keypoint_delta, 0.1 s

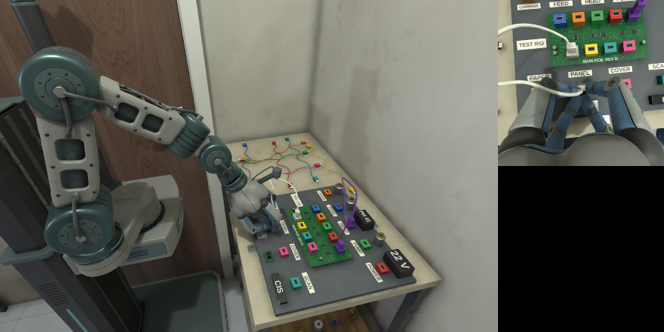R 28 522 497, 46 88 4, -55 32 -77, 8, tips 0 -17 156, 21 0 157, 0 10 153, -9 0 152. Base. Camera 562, -3 56 83, 100 5 0

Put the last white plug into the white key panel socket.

R499503500495503494504498507t500515492i472500484m500485491r515500490 B500500500
